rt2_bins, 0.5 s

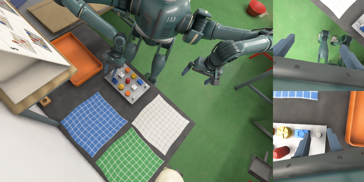R 417 -151 61, 50 -8 -86, -15 -99 0, 40. L 356 270 237, 0 0 -100, 0 -100 0, 110. Base. Camera 769 12 800, -39 2 -92, -33 93 16

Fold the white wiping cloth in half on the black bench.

0 134 132 165 130 140 149 163 128 128 128 128 128 128 0 128 128 128
